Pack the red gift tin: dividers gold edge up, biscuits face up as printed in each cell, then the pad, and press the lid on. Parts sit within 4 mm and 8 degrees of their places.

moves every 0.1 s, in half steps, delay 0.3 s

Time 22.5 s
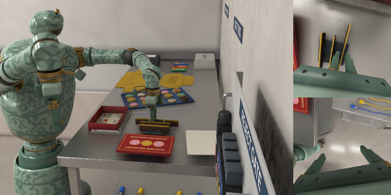C521 R435595464500600501526501403110e387568510 L508654587499600500522500597018e483591655

L498498502500498500482
hold
hold
hold
L498480500
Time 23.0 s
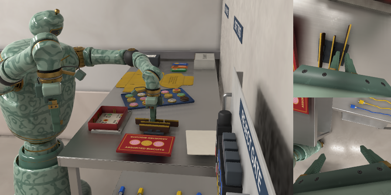C521 R435595464500600501526501403110e387568510 L508654587499600501522500598003e483592654

L498446500e499478504
L492432502500492498500
L483446506500478500500
L473464508500468500500
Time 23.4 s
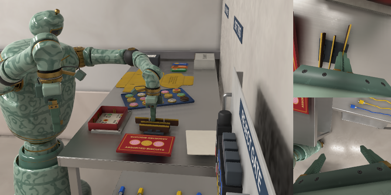C521 R435595464500600501526501403110e387568510 L508651587499600500521500598002e484591655

L467476509500464500500
L459484511500462500500
L455490512500462502500
L453496512500464502500
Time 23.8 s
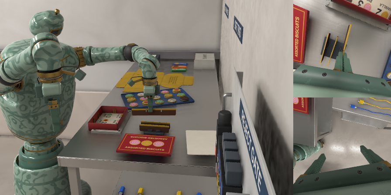C521 R435595464500600501526501403110e387568510 L504641587500600500504500600002e484586657

L452498512500462502500
L452500512500462500500
L452500514500462500500
L452500512500462502500
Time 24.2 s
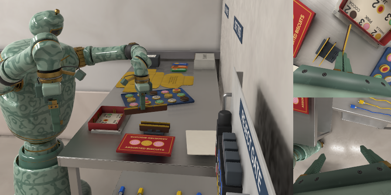C521 R435595464500600501526501403110e387568510 L495639590500600500477500597002e485586661

L452500512500462502500
L452500512500462500500
L452500512500462500500e501518506
L452500512500462500500e501520504
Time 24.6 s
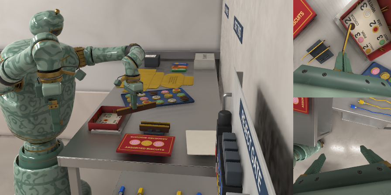C521 R435595464500600501526501403110e387568510 L485639592500600500450500587002e486587665

L452500512500462500500
L452502514502464502500
L450502513502462502500
L450504513500462500500
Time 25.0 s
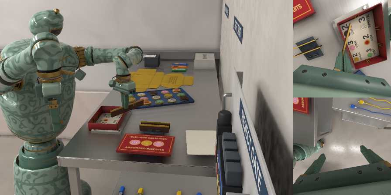C521 R435595464500600501526501403110e387568510 L475639595500600499428501569002e486591666

L452506512500462500500
L453506512500462500500
L455508512500464500500
L461508510500468500500
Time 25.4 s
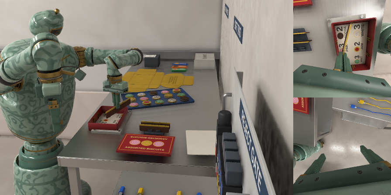C521 R435595464500600501526501403110e387568510 L465640597500600500412500547002e486594666

L471504508500474500500
L483502506500484500500
L492502502
L498504500
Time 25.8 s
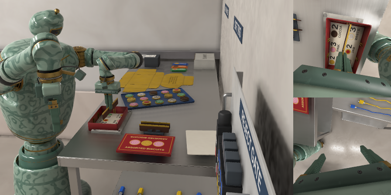C521 R435595464500600501526501403110e387568510 L456642599500600500403500523002e486598665

hold
hold
hold
L496496493500498500500
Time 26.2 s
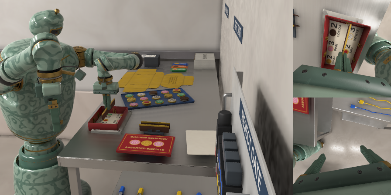C521 R435595464500600501526501403110e387568510 L454642600500600500402500518002e486599664

L497496484500496502500
L497496486
hold
hold
hold
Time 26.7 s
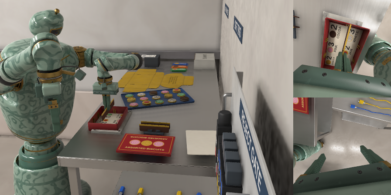C521 R435595464500600501526501403110e387568510 L454642598499600500401499517002e485599663

L498502502500500498500
L500504502
L500508502500502498500e500512500
L500512500
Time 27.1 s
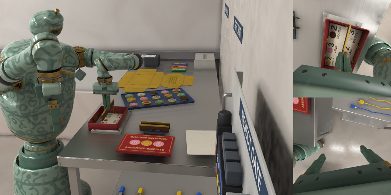C521 R435595464500600500526501403110e387568510 L454642597499600500401499517002e485599662

L498516500
L498518500
L498526502
L500534502
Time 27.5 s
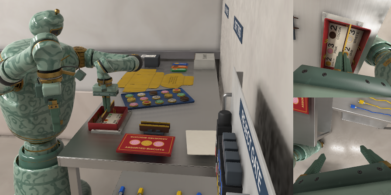C521 R435595464500600501526501403110e387568510 L454644598500600500402500518002e485601662

L500532500
L500524500
L498516500
L498512502
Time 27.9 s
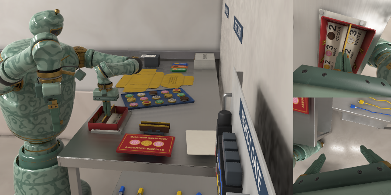C521 R435595464500600501526501403110e387568510 L454650598500600500402500518002e485604663

hold
hold
hold
hold
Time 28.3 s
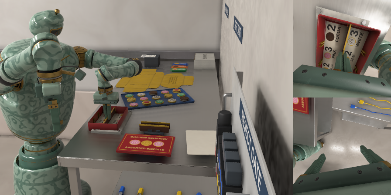C521 R435595464500600501526501403110e387568510 L454654598501600499402501518002e485607663

L500500500500500500516
hold
hold
hold
L498494500
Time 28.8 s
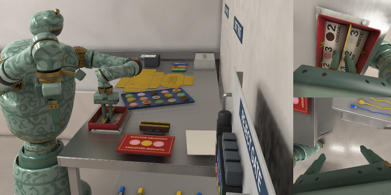C521 R435595464500600501526501403110e387568510 L454654598500600499402501518018e485607663

L498474500
L500454500500502500500
L510454498500514500500
L521466493500528500500
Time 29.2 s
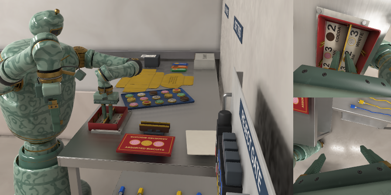C521 R435595464500600501526501403110e387568510 L454653598500600500402500518018e485607663

L530478489500536500500
L536482486500538500500
L542488485500538500500
L544492485500538500500
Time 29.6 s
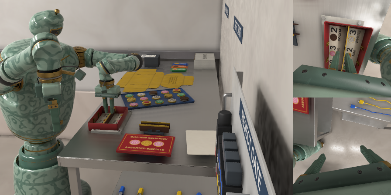C521 R435595464500600500526501403110e387568510 L457645596500600499405501531018e485600663

L546494484500538500500
L544496485500538500500
L544496485500538500500
L544496485500538500500e498492492
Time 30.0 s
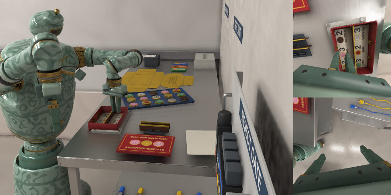C521 R435595464500600500526501403110e387568510 L466643593500600500417500556018e486595663

L544496485500538498500
L542498485500538498500
L542496485500538500500
L543494483498538500500
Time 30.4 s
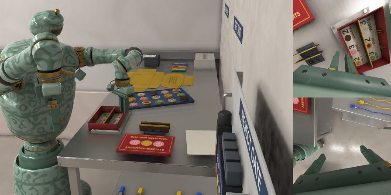C521 R435595464500600500526500403110e387568510 L476642590500600500437500577018e485592662

L544496485498538500500
L546496484500538498500
L546496484500538498500
L545498482500538498500
